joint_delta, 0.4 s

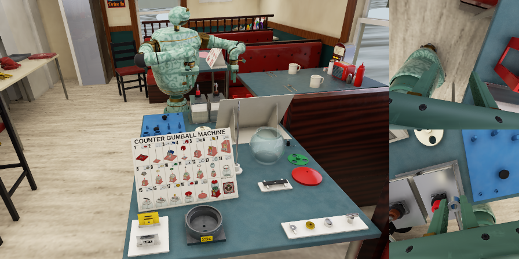R joints 97 41 -83 106 -130 117 56, 477 -173 247, 1 0 -100, -50 -87 -1, 21. L joints 74 60 -70 122 118 -117 -20, 413 265 179, 0 1 -100, 87 -49 0, 56. Torso joints 302. Base. Camera 1827 -1095 778, -73 51 -46, 59 81 -4

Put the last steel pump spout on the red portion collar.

R529408508465511534537479 B500500500
